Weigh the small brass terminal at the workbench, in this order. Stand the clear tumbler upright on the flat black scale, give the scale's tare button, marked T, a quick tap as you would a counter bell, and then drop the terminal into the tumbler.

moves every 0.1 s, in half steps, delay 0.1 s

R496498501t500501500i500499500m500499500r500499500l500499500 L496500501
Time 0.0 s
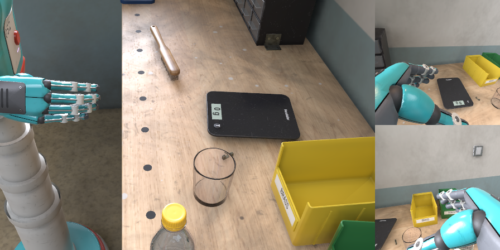C542 R467570341551546573586476455063t510492581i514569582m503570583r492570580l481569568e414606340 L480566474518550415402501480063t510508581i514431582m503430583r492430580l481431568e427594499

R502500506496500501500t500506502i500497501m500498500r500497500l500498501
R511504512490500501500t501524503i500487503m500492501r500495500l500496502
R524508521482500503500t500504500i500495500m500495500r500495500l500498501
R537510530474502505500t500499500i500499500m500501500r500495500l500496502
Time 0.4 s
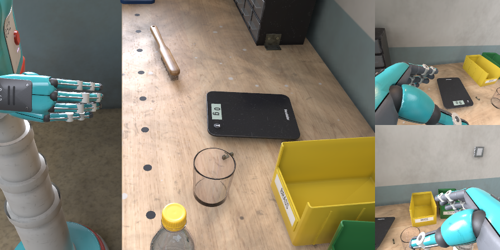C542 R470572343550552569586474457046t510507584i514560585m503564583r492565580l481565569e414605339 L480566474518550415402501480063t510508581i514431582m503430583r492430580l481431568e427594499

R544512534469502506500t500508499i500497500m500498500r500496500
R547516537465500507500t500499499i500502499m500496500r500495500l500496502
R547516539465500507500t500497498i500497498r500495500l500495502
R549516539464502505500t500496499m500495500r500495500l500495501
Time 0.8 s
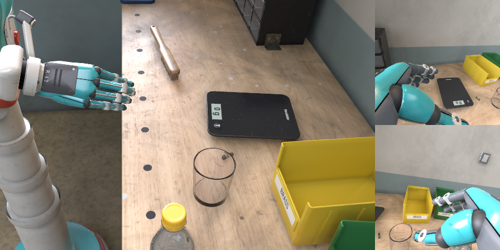C542 R481576351547570553588469463046t510504583i514558585m503561583r492559580l481561571e416600337 L480566474518550415402501480063t510508581i514431582m503430583r492430580l481431568e427594499

R549516539464502505500t500501500m500495500r500495500l500494501
R549516539465502507500t500505500m500494500r500495500l500495500
R549516539465502507500t500509500i500496500m500495500r500495500l500495500
R549516539465502507500t500503500i500495500m500495500r500496500
